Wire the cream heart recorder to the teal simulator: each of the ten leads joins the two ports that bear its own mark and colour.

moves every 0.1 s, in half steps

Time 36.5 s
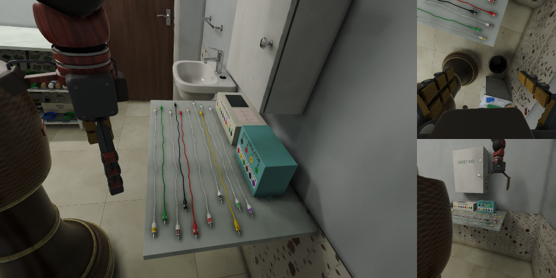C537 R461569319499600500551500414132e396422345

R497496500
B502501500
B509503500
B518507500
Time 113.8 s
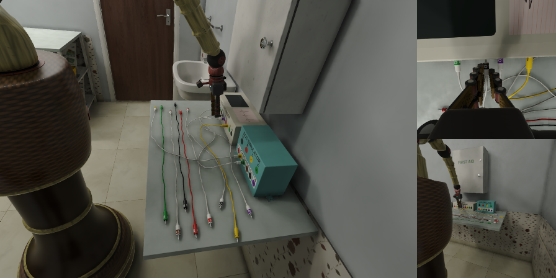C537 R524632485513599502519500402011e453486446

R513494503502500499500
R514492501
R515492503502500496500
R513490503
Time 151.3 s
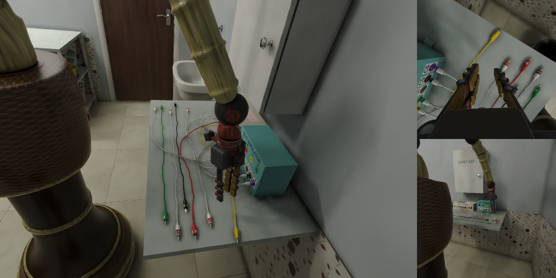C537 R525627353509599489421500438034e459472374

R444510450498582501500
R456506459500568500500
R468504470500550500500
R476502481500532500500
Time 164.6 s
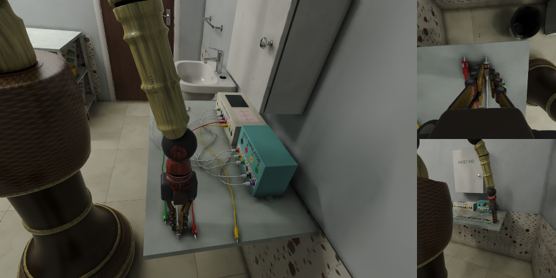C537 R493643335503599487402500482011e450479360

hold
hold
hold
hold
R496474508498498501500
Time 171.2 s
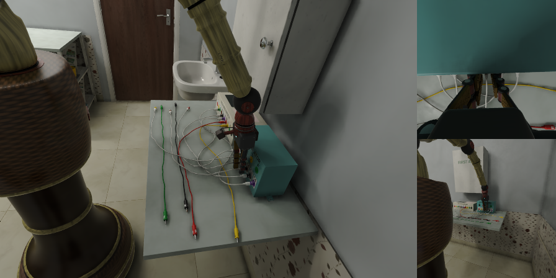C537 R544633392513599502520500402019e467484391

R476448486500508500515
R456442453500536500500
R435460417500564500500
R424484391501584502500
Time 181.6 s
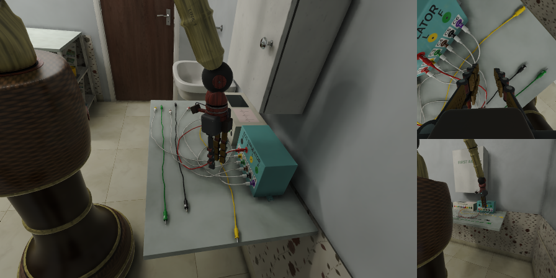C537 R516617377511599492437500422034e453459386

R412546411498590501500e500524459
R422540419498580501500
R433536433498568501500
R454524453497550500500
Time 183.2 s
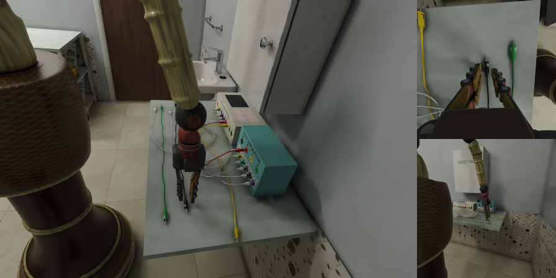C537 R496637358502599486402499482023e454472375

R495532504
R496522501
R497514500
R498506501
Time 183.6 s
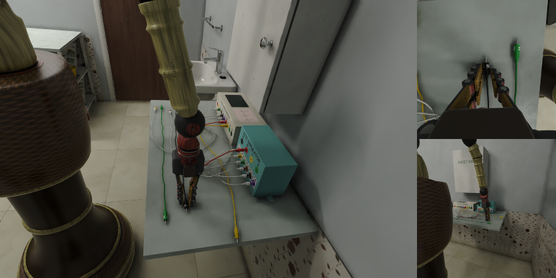C537 R496643358502599487402500482019e455477375

hold
hold
R496500501500498500482
hold
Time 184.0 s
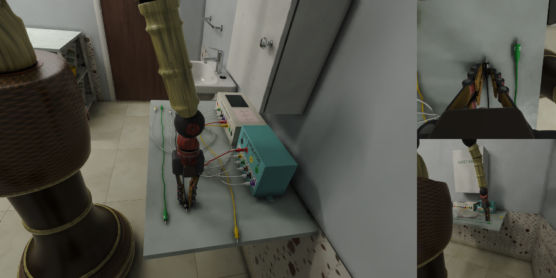C537 R496643358502599487402500482019e455477375

hold
hold
hold
hold
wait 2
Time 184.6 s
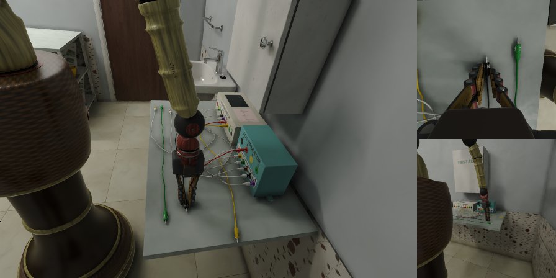C537 R496643358503599487402500482012e455478375

hold
hold
hold
hold
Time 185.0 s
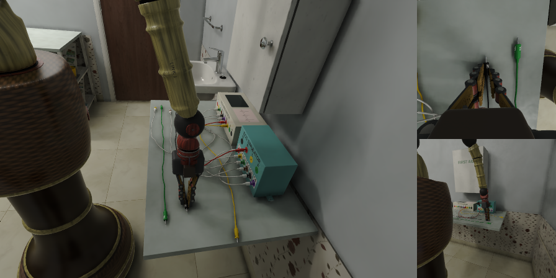C537 R496643358503599487402500482011e455478375

R495472507
R497444515500496500500
R510410531499484498500
R518396547498470501500
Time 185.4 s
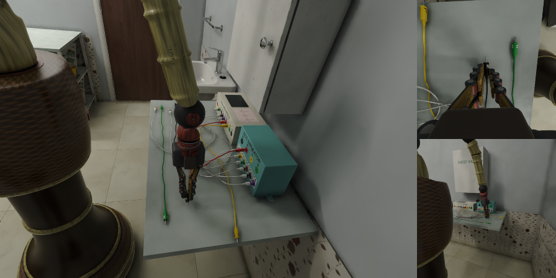C537 R496636360503599487402500480011e452469378

R533390563498452501500
R545398577501438502500
R557420593501422502500
R565444605501412502500
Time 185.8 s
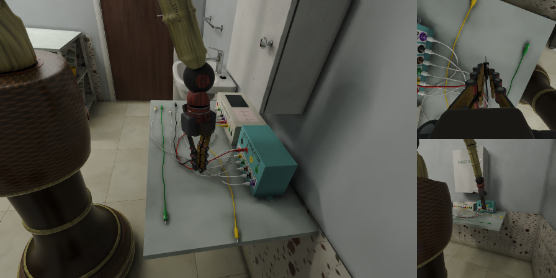C537 R504616373508599488415500447011e449454387

R567470613501404502500
R569486617501402502500
R568496615502402499500
R564500610502408499500
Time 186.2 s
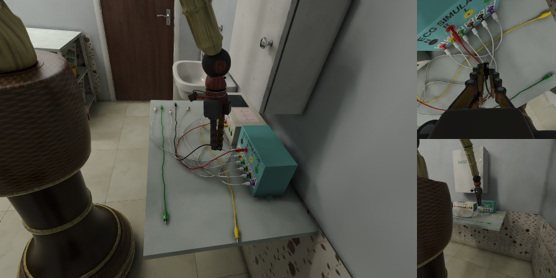C537 R519612398512599495473498404011e453455398

R557504593503422497500
R548510572502440499500
R539518548502462499500
R532522530502478499500
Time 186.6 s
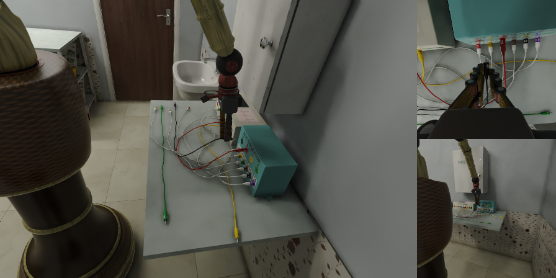C537 R530614413513599501515499401011e458461404

R525524515502490499500
R520522509
R511512504
R503502503
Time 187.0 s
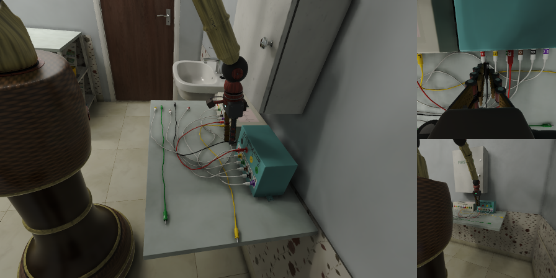C537 R534619415513599502520500402011e461467405

hold
hold
hold
R500496500
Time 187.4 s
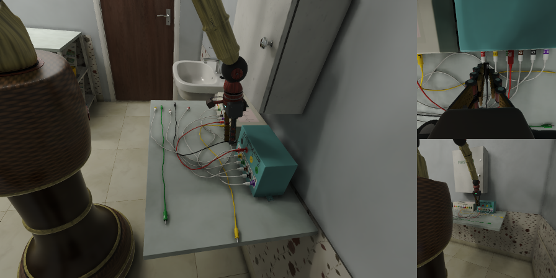C537 R534619415513599502520500402011e461467405

R506496501500498500500
R508496501
R508496501
R507496502
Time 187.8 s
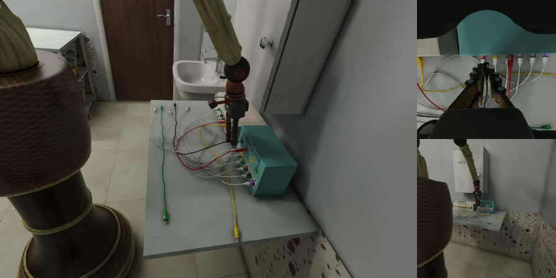C537 R536619415513599502521500402011e461468405

R505496503
R505496503
R507496502
R510494502
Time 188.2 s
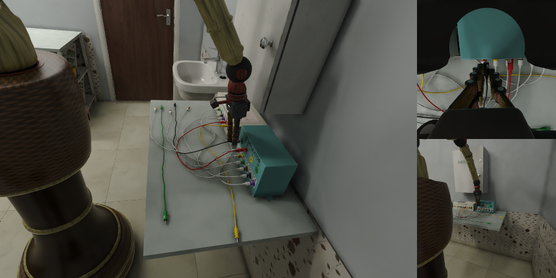C537 R538619416513599502521500402011e462469405

R511494501500500497500
R513492503
R513492503
R513490503502500496500
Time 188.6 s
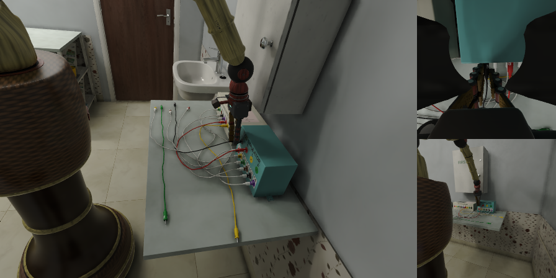C537 R539619416513599502521500402011e463470405

R515488503501500494500
R518486503
R521484504501500492500
R521484504
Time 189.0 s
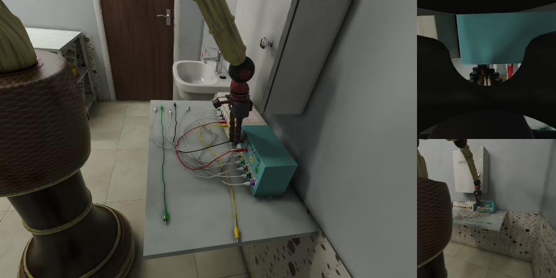C537 R540619416513599502521500402011e463471405

R517484502
hold
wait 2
R503492500500500497500
R494498499500500500500
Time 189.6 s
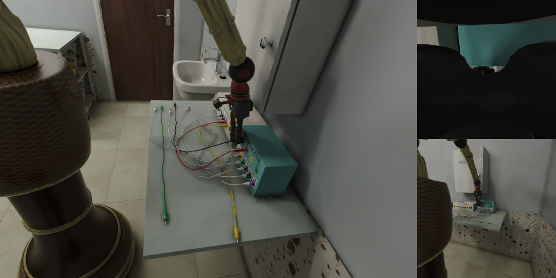C537 R540619416513599503521500402011e463471405

R492498499
hold
hold
R492498499500500503510
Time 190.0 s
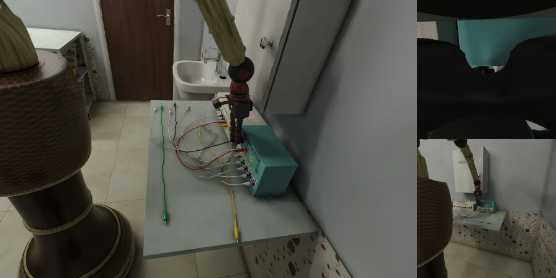C537 R540619416514599503521500402011e462470405

R492498499500500503508
hold
hold
hold
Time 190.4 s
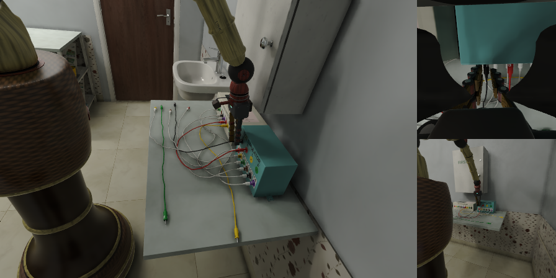C537 R539619416513599503521500402021e463470405

hold
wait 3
R497496500
hold
hold
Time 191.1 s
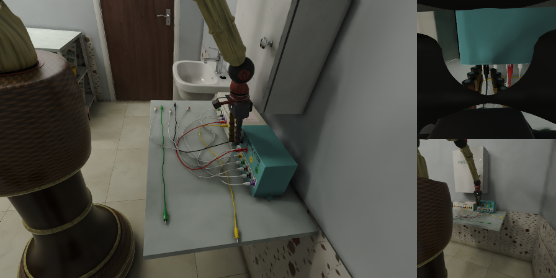C537 R540619416513599503521500402019e463470405

R487470503499498498500
R472448510499496498515
R446442541500486500500
R420466576500474500500
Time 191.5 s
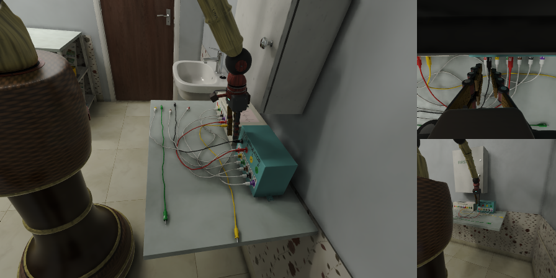C537 R535612419513599503525500403019e458462407

R414490606500464500500
R421504618500462500500
R430516624500460503500
R437522626501460502500
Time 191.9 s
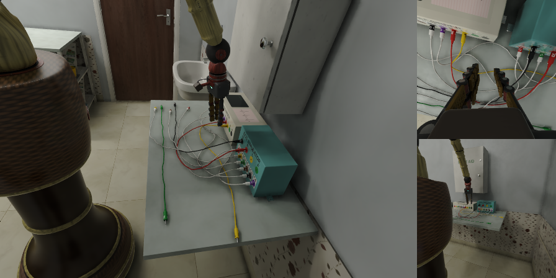C537 R521612438513599506545499411034e452458419

R437526626501460502500
R437526626503460500500
R439524627502460499500
R439524627502460499500
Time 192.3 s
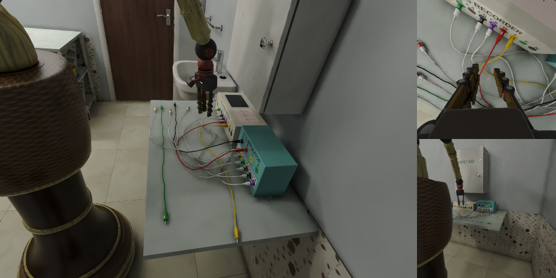C537 R507618466510599509571499429034e448462434

R439524627503460500500
R439524627503460500500
R439526625501460502500
R442524622503460500500
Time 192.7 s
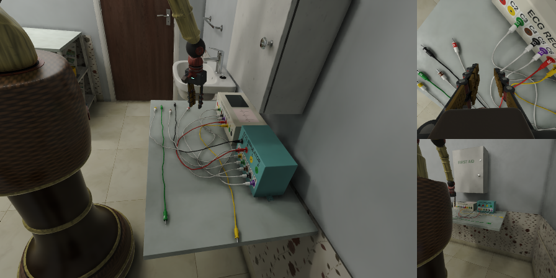C537 R495624492507599511587499451034e442468449

R448520607503464500500
R456516592503470500500
R467510568503478500500
R477508545503484500500
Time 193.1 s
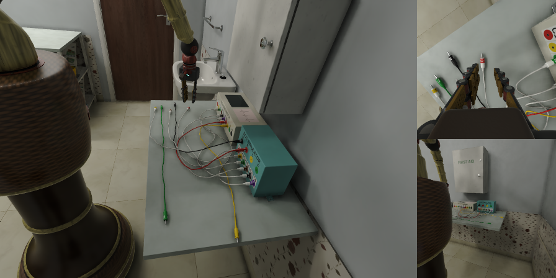C537 R486628511504599512596500471034e437475460

R491500520
R495498504
hold
hold
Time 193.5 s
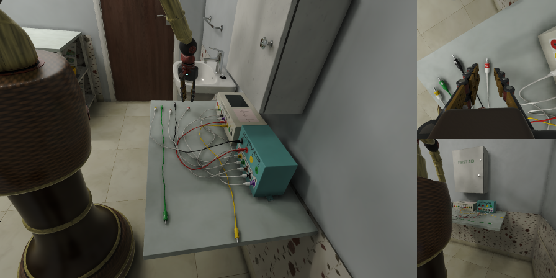C537 R485629514504599513597500474034e436476461

hold
hold
hold
R502496496
hold
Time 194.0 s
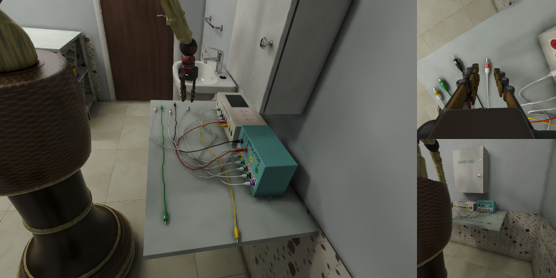C537 R485629514504599514597500474034e436476461

hold
hold
R498508494500500500485
R498522491500502500500
R497536487500504500500
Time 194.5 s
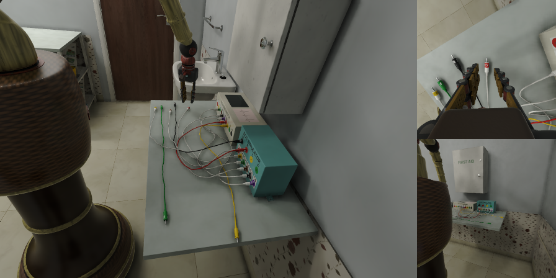C537 R485630514504599513597500474034e437477461

R497538487500504500500
R496540488500504500500
R496534493
R498526494
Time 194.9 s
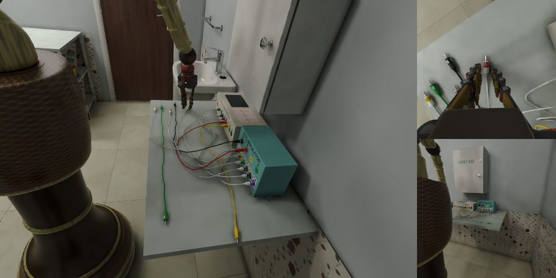C537 R485639512504599513596500471019e438484462

R499518496
R500512497
R497510497
R499504498
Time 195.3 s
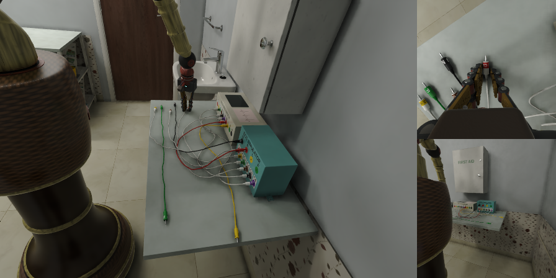C537 R485643512504599513596500471019e439487463

R499502498500500500481
hold
hold
hold
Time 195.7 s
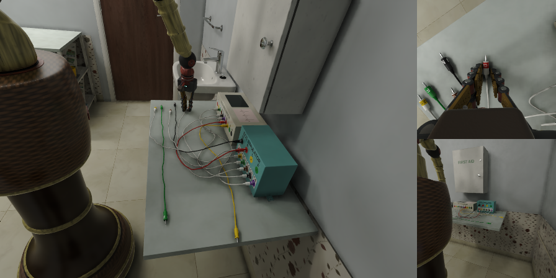C537 R485643512503599513596500471018e439487463

hold
hold
hold
hold
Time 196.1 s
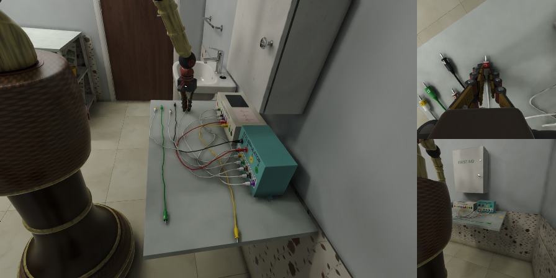C537 R485643512504599513596500471011e439487463

hold
hold
R499476493502502499500
R504450489502508499500
R522422492500530500500
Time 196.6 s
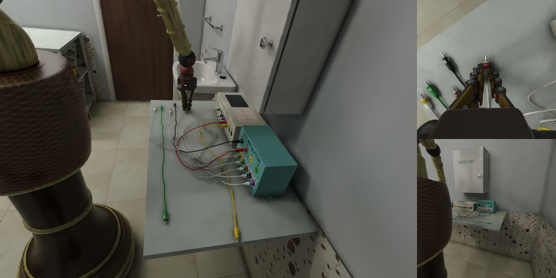C537 R485639511505599514595500469011e439483461

R540414498498554501500
R559428506498574501500
R567450510498586501500
R570474513498588501500
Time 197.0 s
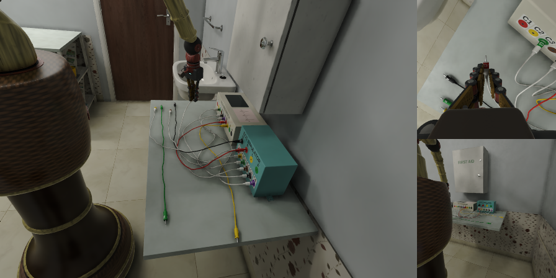C537 R495626512509599510572500430011e439476460

R567488513500582500500
R559502509502568499500
R551510505502554499500
R542518504502536499500
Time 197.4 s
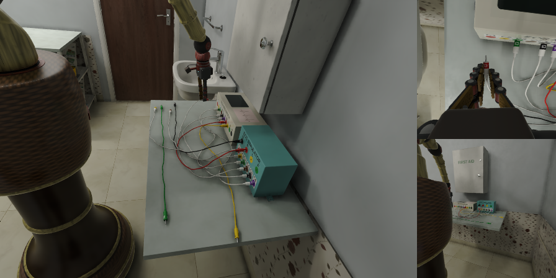C537 R508626515512599504530500405011e442483462

R534522503502520499500
R527524504502508499500
R518520503
R511510501
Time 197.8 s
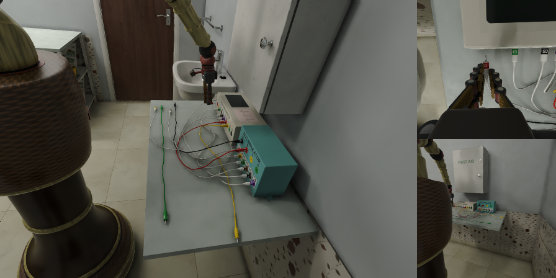C537 R514632516513599503521500402011e445492462

hold
hold
R497496497
hold
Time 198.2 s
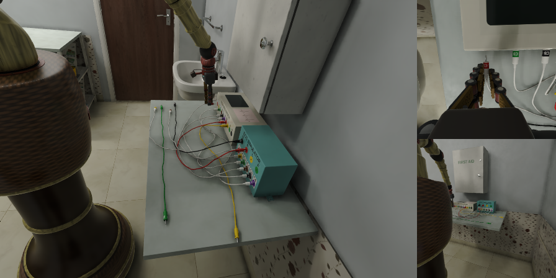C537 R515632516513599503521500402011e445493462

hold
R500496497
R504496499500502500500
R509496498
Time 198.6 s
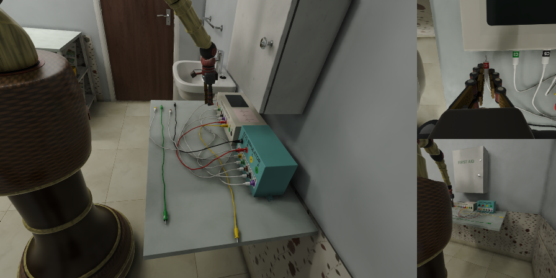C537 R515632516513599503521500402011e446493462

R510496500
R509496498
R510494500
R511492501
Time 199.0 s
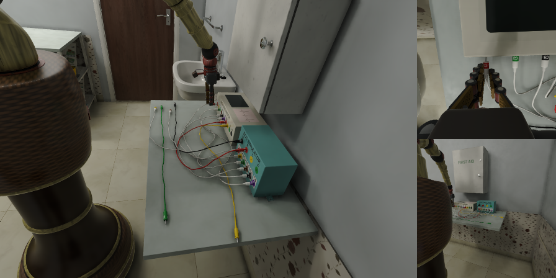C537 R517632516513599503520500402011e446495462

R510494500
R514494501500500497500
R514494501
R514492501502500496500
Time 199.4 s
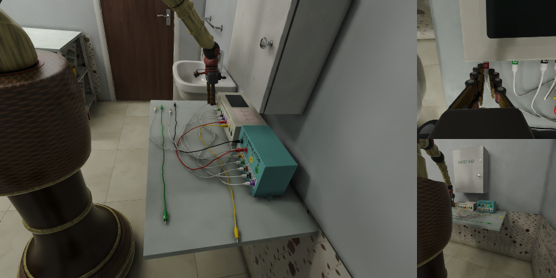C537 R519632517513599502520499402011e447497462

R513490503
R515488503505498496500
R518486506
R518484506503500495500
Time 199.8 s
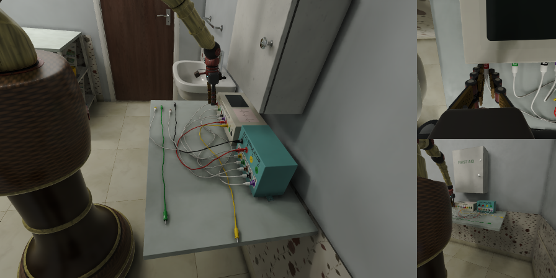C537 R519632517513599503521500402011e447497462

hold
hold
hold
R502492499502500499500
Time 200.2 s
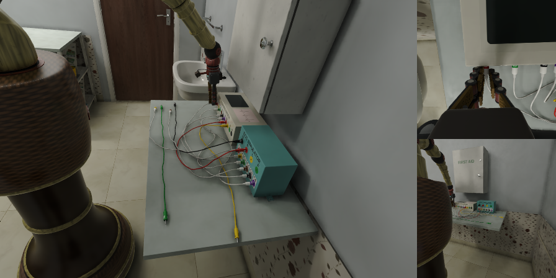C537 R520632517513599503521500402011e447497462

R495498497500500500500
R493500495498500501500
hold
hold
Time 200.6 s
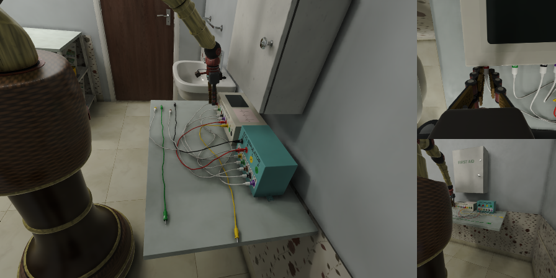C537 R520632517513599502520499402011e447497462

R493498495500500500510
R493498495501500502509
R493498495500500503500
hold
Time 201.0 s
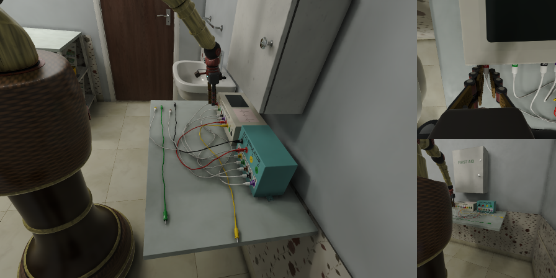C537 R520632517513599502521499402016e447497462

hold
hold
hold
hold
